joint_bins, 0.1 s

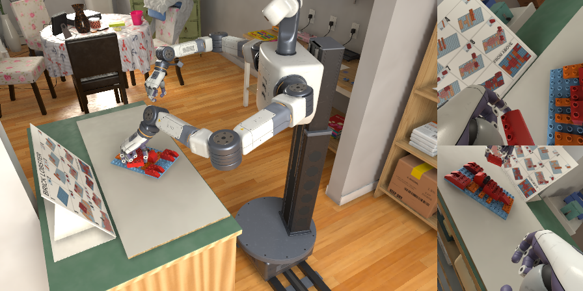R joints 76 66 -76 98 98 -57 -22, 562 -286 126, 0 0 -100, 64 77 0, 21, tips 17 22 107, 17 72 108, 6 44 74, -10 40 66, -21 39 60. L joints 81 35 -86 90 51 -70 63, 660 143 96, 0 0 -100, -100 -4 0, 39, tips 15 -10 125, 15 -83 126, 6 -45 63, -10 -42 56, -22 -42 51. Torso joints 663. Base. Camera 497 1186 888, -12 -80 -58, -99 16 -1

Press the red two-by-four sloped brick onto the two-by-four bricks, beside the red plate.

128 128 128 128 128 128 128 57 128 128 128 128 128 128 128 128 128 128 128 128 128 128 128 129 111 127 117 124 108 155 62 128 128 128 128 128 128 128 128 128 128 128 128 128 128 128 128 128 128 128
